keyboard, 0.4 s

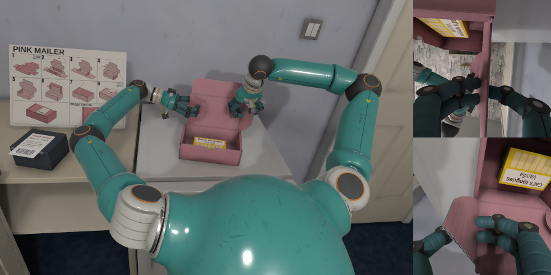R 176 479 891, -6 91 40, -99 1 -16, 12, tips 0 -30 130, 12 -1 129, -12 -1 128. L 29 483 914, 98 20 -4, 4 0 100, 3, tips 0 11 130, 12 -9 131, -12 -9 127. Base. Camera 627, 6 55 83, 99 -11 0

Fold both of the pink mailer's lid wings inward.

R> q1 x5 thumb 0 2 0 index 0 -1 -1 middle 0 -1 -1 L> x3
